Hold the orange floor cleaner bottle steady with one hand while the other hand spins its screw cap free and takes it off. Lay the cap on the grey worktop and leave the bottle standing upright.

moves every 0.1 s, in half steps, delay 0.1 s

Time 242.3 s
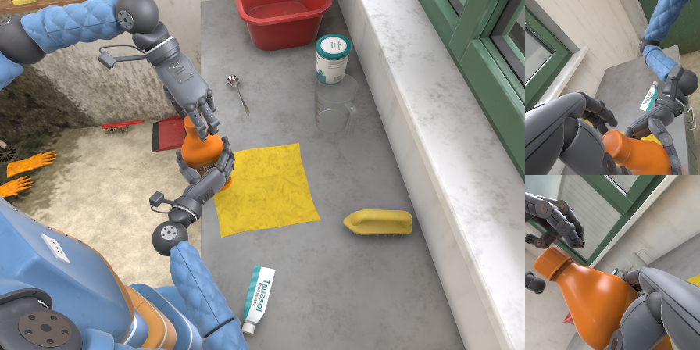C557 R451667376472505596596500528088t516496623i529604622m506597626r483599622e475673256 L453638373500600501428499569058t517491623i527416625m506416625r487460567e366609406

Ri503480504m499476497r498490502 Lt500488500i499512500m500512500
Ri503480504m499476497r498491501 Lt500489500i499512500m500512500
Ri503480504m499476497r498491501 Lt500490500i499512500m500512500
Ri503480504m499476497r498491501 Lt500501500i499506500m500506500
Ri503480504m499476497r498490502 Lt501485497i500507498m500505498r500500499
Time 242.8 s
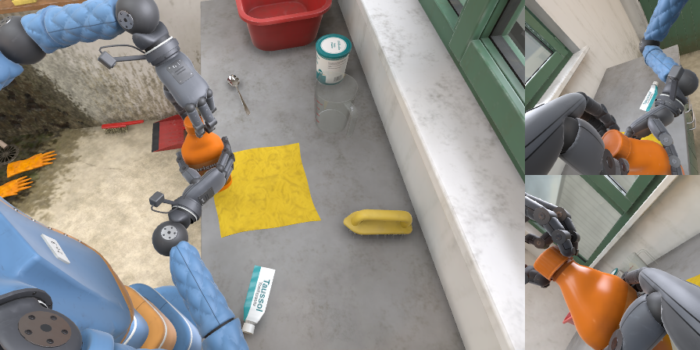C557 R451667376472505596596500528088t516496623i529604622m506597626r483599622e475673256 L453638373500600501428499569033t517480624i526429625m506431625r487460567e366609406

Ri503480504m499476497r498490502 Lt503467489i499514495m500511494r500500497
Ri503480504m499476497r498490502 Lt505455481i498520493m500517491
Ri503479504m499476497r498491501 Lt505458482i498521493r500500497
Ri504479504m499476497r498491501 Lt506457481i498525491m500521491r500500497
Rt501530500i504479504m499476497r498491501 Lt506463486i498522493m500519493r500500497
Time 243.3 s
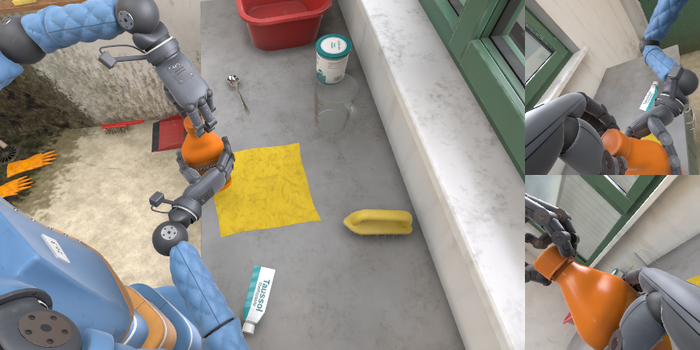C557 R451666376472505596596500528088t516496623i529604622m506597626r483599622e475673256 L453638373500600501428499569030t516477623i526429625m506431624r487460563e366609406

Ri504480504m499476497r498490502 Lt505470490i498519495m500515495r500500497
Ri504480504m499476497r498490502 L496496498500494500500t505470490r500500497
Ri504480504m499476497r498490502 L496496500500464500500
Ri504480504m499476497r498491501 L496496500500432500500r500499498
Ri504480504m499476497r497491501 L494496499501418498500
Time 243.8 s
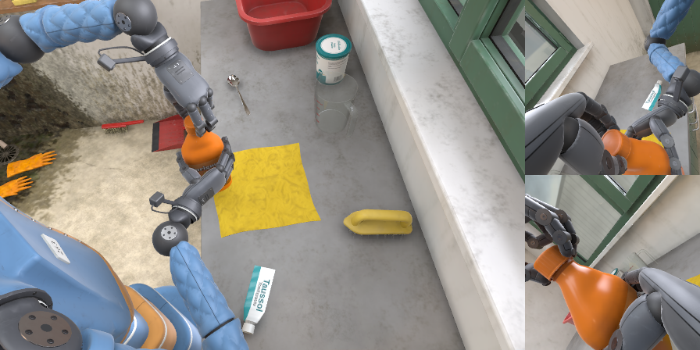C557 R451667376472505596596500528088t516496623i529604622m506597626r483599622e475673256 L453638373499600501420499561029t516477623i526430625m506432624r487460559e364608407

Ri504480504m499476497r497491501 L494496499501416498500t506465487i498521494m500517493r500499499
Ri504480504m499476497r498490502 L495496497500416500500t507461484i498523493m500519492r500499499
Ri504480504m499476497r498490502 L496496498500414500500t507457481i498525491m500521491r500499499e515474485
Ri504480504m499476497r498490502 L496496498500412500500r500499499
Ri504480504m499476497r497491501 L495498497498408499500
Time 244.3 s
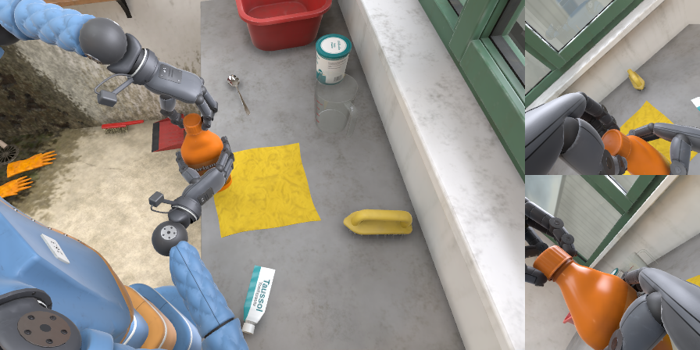C557 R451666376472505596596500528088t516496623i529604622m506597626r483600622e475673256 L453638373499600501401499487029t516476623i526430625m506432624r487458557e360598407

Ri504480504m499476497r497491501 L496496495501406498500m500520491
Ri504480504m499476497r497491502 L496496495501404498500e555464443
Ri504480504m499476497r498490502 L496496495500404500500e558464433
R498494499i504480504m499476497r497490502 L496496498500404500500
Ri504480504m499476497r497491502 L496496498500406500500t508461484i498522492m500518492
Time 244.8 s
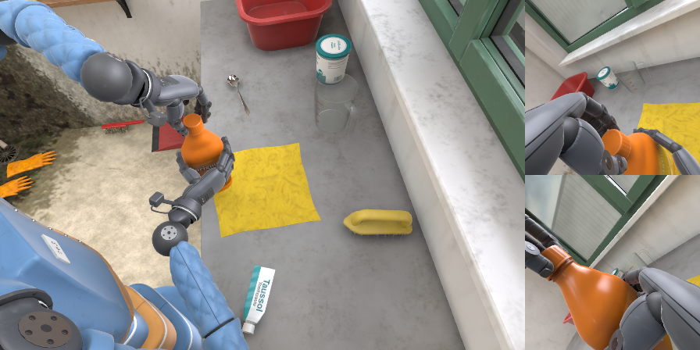C557 R451667376472505596596500528088t516496623i529604622m506597626r483600622e475674256 L452638373500600500447500415028t515476623i526430625m506432624r486457557e373589394

Ri504480504m499476497r497491501 L495496497501406498500t508458481i498525491m500520491e560504430
Ri504480504m499476497r497491501 L495494497503420499500
Ri504480504m499476497r497491501 L495488497502456501500t507457481
Ri504479504m499476497r497490502 L495488497500488500500
Ri504479504m499476497r497490502 L496490500
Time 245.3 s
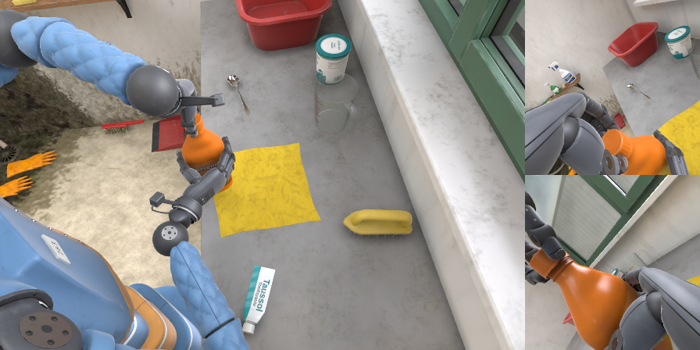C557 R452667376472505596596500528088t516496623i529604622m506597626r483600622e475673256 L452637372499600501517501401028t517477623i526430625m506433624r486457556e386589379

Ri504479504m498476497r497490502
Ri504480504m498476497r497491501
Ri504480504m498476497r497491501
Rt502530500i504480504m498476497r497491502e496490498 L496490500
Ri504479504m498476497r497490502 L495474502
